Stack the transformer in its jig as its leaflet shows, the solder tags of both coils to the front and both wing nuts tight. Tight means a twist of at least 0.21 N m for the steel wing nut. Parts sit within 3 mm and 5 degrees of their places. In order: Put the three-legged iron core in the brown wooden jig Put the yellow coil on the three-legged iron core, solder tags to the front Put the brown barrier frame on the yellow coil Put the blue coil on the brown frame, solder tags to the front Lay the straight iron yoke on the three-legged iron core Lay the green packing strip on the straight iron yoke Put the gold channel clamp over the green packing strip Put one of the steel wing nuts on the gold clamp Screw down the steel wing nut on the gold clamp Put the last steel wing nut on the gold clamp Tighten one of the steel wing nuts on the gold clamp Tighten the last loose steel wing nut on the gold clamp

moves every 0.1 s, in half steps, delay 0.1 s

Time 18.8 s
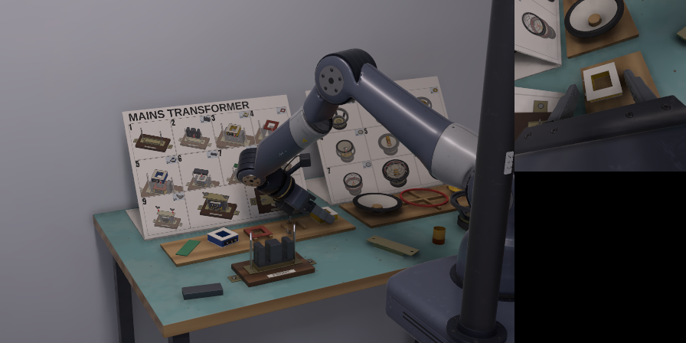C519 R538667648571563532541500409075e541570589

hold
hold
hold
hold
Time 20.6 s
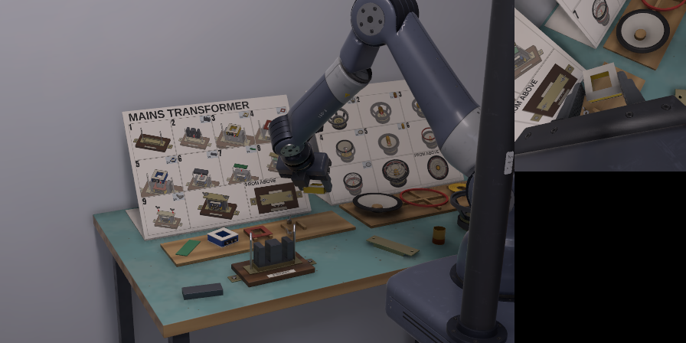C519 R532647642528573562594492467056e554540573

R471474449489424500500
R470482442492424500500
R470488439492426500500
R471494441493430501500
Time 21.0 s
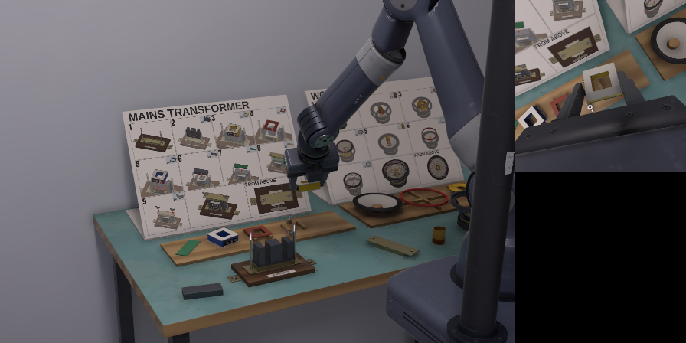C519 R525643631492578562597491524056e566528564

R474496444494436503500
R480498449496444501500
R481498456497452503500
R481500459499456504500
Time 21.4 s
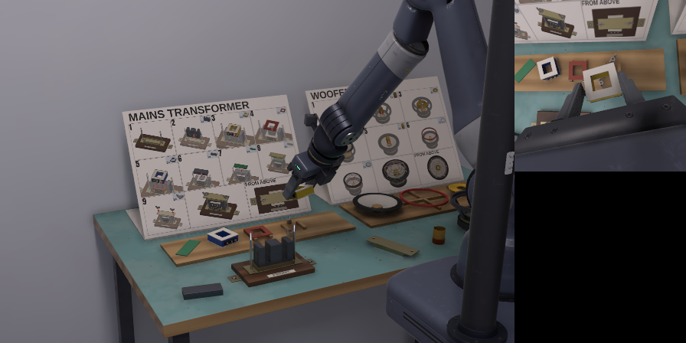C519 R520642619465580548575494565055e573524559

R481500459499456504500
R483500458499454504500
R483500455499452504500
R480498446499448507500
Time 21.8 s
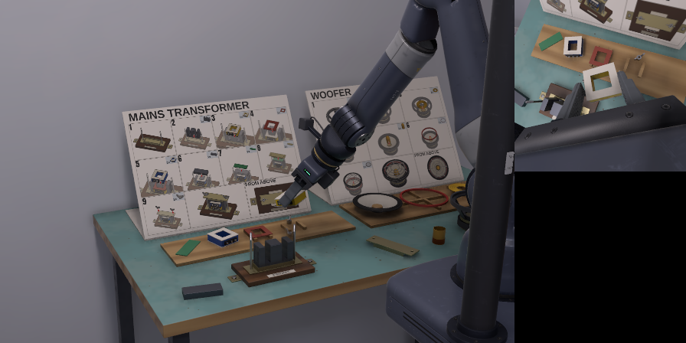C519 R515642609448579532549497587056e576523559

R477498441499442510500
R477498435500436514500
R477500432497434517500
R478506434496432518500
